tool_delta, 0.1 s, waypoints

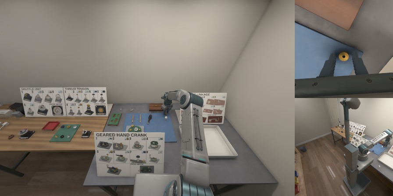R 193 756 699, 0 100 0, 85 -1 53, 36. Base. Camera 788, 0 62 78, 100 0 0

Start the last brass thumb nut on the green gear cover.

R500499506500500501500 B500500500
